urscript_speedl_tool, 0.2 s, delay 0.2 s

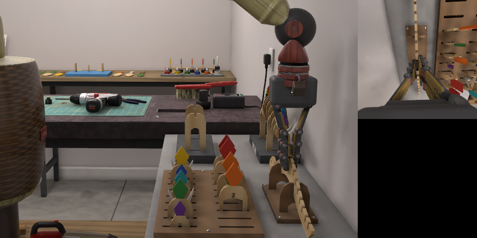R 236 301 1089, 0 100 0, -100 0 2, 6. Camera 382, 0 19 98, 100 0 0

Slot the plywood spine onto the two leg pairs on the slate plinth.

speedl(in_tool([0.000, 0.004, -0.008, 0.00, 0.00, 0.00]), a=5)
rq_move(255)
